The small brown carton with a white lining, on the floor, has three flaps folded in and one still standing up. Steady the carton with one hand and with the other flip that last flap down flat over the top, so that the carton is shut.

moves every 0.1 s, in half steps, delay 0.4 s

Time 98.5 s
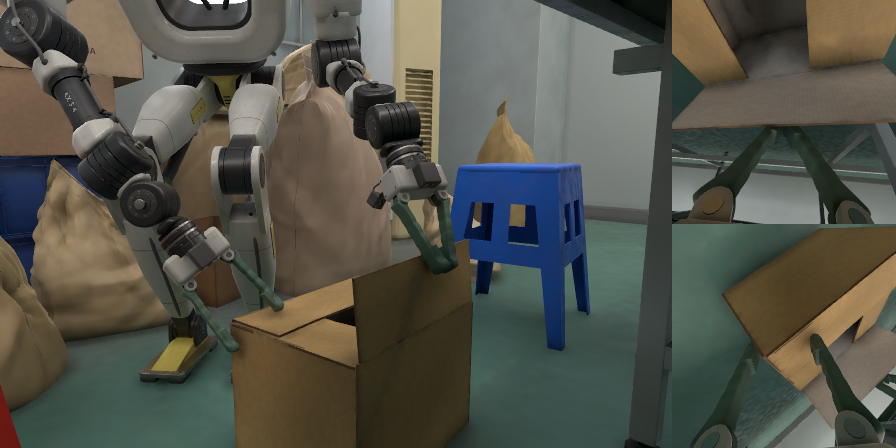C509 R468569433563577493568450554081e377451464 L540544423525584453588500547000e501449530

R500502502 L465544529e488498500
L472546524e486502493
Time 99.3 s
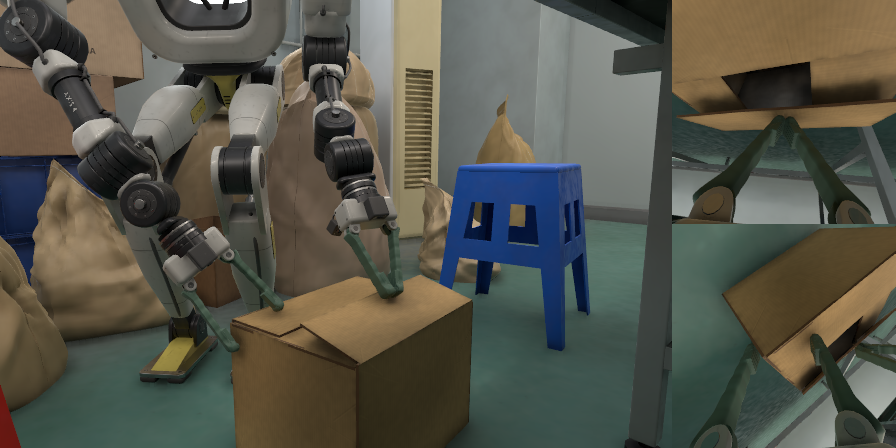C509 R468569433563578493568450554081e377451464 L523559437526584453588500547000e495446535

L500504500
hold
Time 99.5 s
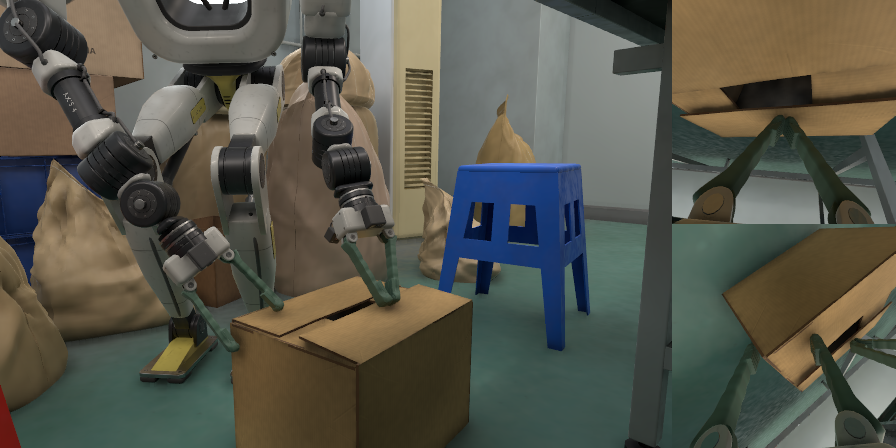C509 R468569433563578493568450554081e377451464 L522562438526584453588500547000e495447533

R500504502
hold
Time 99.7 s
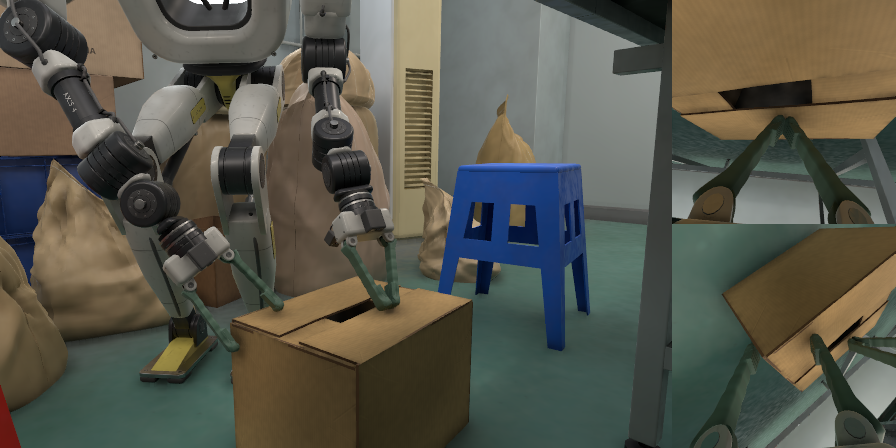C509 R468569433563578493568450554081e377451464 L522563438526584453588500547000e495447533

hold
R492484491500500502540 L497484505500500500540
R484462481500500502540 L492462512500500500540
R473440469500500500540 L490440520500500500540
R468428464500500498535 L486428523500500500540
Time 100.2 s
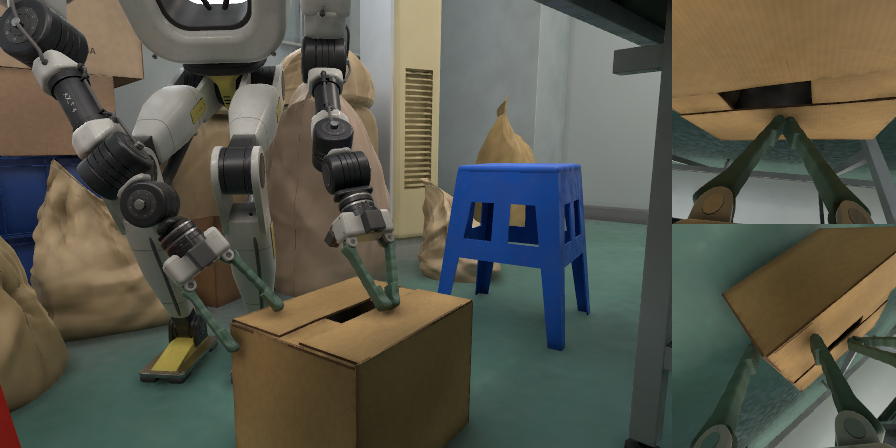C509 R468569433563577493568450554081e377451464 L522563438526584453588500547000e495448533

R467422460e417494474 L487424525500500500540
R467422460 L487422525498500500540e511460555
